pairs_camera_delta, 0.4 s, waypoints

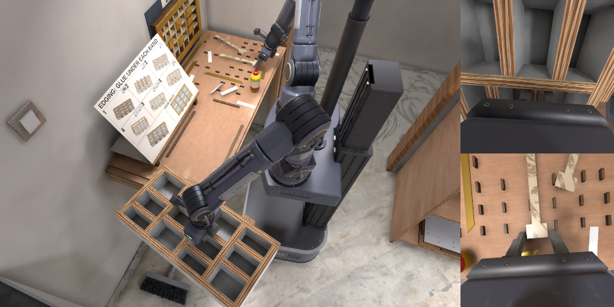R 143 -464 1558, -36 39 84, 37 -77 52, 52. L -74 245 929, 1 56 83, 59 -67 45, 18. Base. Camera 1879, -2 -56 -83

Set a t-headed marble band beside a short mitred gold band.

R: position x=-1 y=+1 z=+3 rotation rx=-0.1 ry=-0.2 rz=+0.1 | L: position x=+0 y=-3 z=-5 rotation rx=+0.1 ry=-0.8 rz=+0.5 grip=-18 | base forward=+0 left=+0 turn_left=+0.0
